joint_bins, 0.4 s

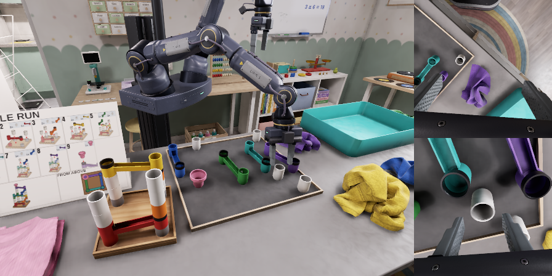R joints -12 81 -31 42 -3 53 57, 679 -202 863, 17 -20 -97, 76 65 0, 52. L joints -27 25 -4 85 -17 80 28, 431 100 1178, 0 0 -100, 0 100 0, 110. Torso joints 591. Base. Camera 794 -842 1298, -48 72 -50, 83 56 1

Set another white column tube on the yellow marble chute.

130 134 128 124 128 125 129 120 128 128 128 128 128 128 128 255 128 128 128 128
